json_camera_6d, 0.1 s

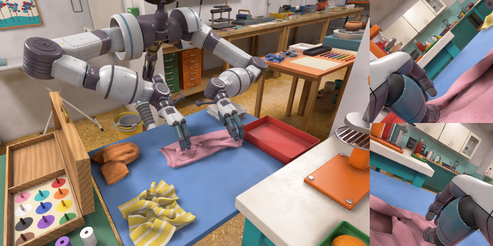R -1 87 905, 30 95 12, 23 5 -97, 15, tips 22 40 153, 30 75 154, 6 76 154. L 211 54 953, 34 94 3, -14 2 99, 20, tips 21 -38 153, 30 -78 154, 6 -78 154. Base. Camera 585, -5 -86 -51
{"right": {"position": [-0.001, 0.087, 0.905], "rotation": [0.926, -0.320, 0.200, 0.226, 0.048, -0.973], "gripper": 0.015, "thumb": [0.022, 0.040, 0.153], "index": [0.030, 0.075, 0.154], "middle": [0.006, 0.076, 0.154]}, "left": {"position": [0.211, 0.054, 0.953], "rotation": [-0.929, 0.345, -0.135, -0.136, 0.021, 0.990], "gripper": 0.020, "thumb": [0.021, -0.038, 0.153], "index": [0.030, -0.078, 0.154], "middle": [0.006, -0.078, 0.154]}, "base": [0.000, 0.000, 0.000]}

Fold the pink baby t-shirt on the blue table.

{"right": {"position": [0.000, 0.086, 0.904], "rotation": [0.926, -0.320, 0.200, 0.226, 0.048, -0.973], "gripper": 0.023, "thumb": [0.022, 0.035, 0.153], "index": [0.030, 0.080, 0.155], "middle": [0.006, 0.081, 0.154]}, "left": {"position": [0.211, 0.054, 0.952], "rotation": [-0.929, 0.345, -0.135, -0.136, 0.021, 0.991], "gripper": 0.026, "thumb": [0.021, -0.035, 0.153], "index": [0.030, -0.081, 0.154], "middle": [0.006, -0.081, 0.154]}, "base": [0.000, 0.000, 0.000]}
